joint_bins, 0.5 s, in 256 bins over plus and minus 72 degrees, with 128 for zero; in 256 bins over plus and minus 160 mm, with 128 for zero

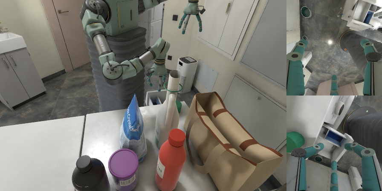R joints 49 28 -59 113 114 -141 -10, 424 -126 939, -1 1 -100, -70 71 1, 62, tips 0 -39 147, 33 20 147, -34 19 146. L joints 113 45 -97 111 -109 114 -62, 444 216 1201, 0 0 -100, 0 -100 0, 142, tips 0 82 147, 71 -41 147, -71 -41 147. Torso joints 480. Camera 745 -804 1432, -42 67 -61, 84 54 2

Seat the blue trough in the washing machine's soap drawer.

130 129 127 129 130 128 129 111 128 128 128 128 128 128 128 128 128 128 128 128 128 128 128 128 255 128 128 128 128 128 128 128 128 128 128
